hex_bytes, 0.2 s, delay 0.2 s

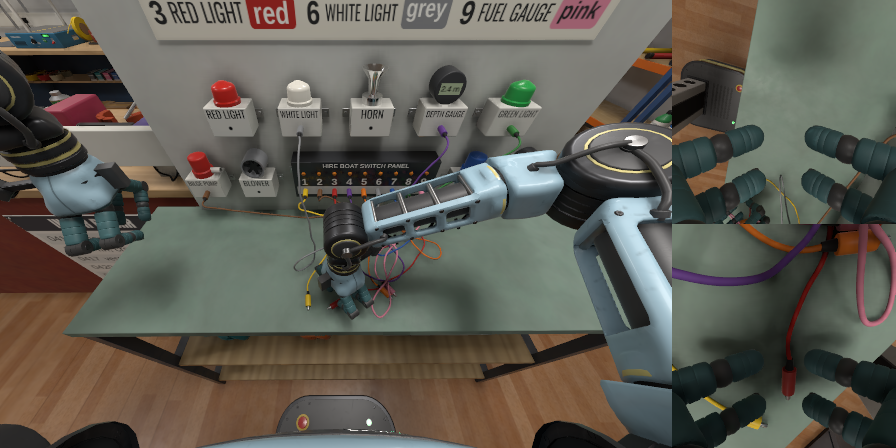R 14 481 218, 0 100 0, 58 0 -82, 25, tips 19 -21 109, 19 21 109, -19 21 109, -19 -21 109. L -327 283 230, 0 100 0, -27 0 96, 25, tips 19 21 109, 19 -21 109, -19 -21 109, -19 21 109. Base. Head 0 48. Camera 503, 0 74 67, 100 0 0

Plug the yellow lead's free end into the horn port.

7B369F8708057F7388C5B800800800800800800800800800800800800800800800800800800C53800800800800800800800800800800800800800800800800800
